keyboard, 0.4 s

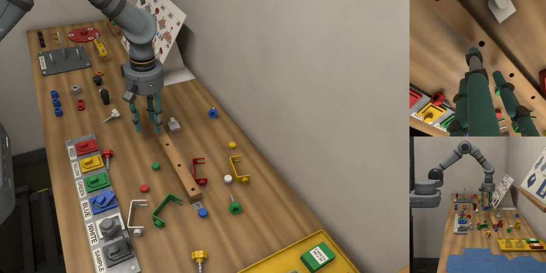R -142 599 678, -1 100 -1, 90 1 44, 50. Base. Camera 672, 3 69 73, 100 -4 0

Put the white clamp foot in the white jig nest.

> d49 f4 w67 q24
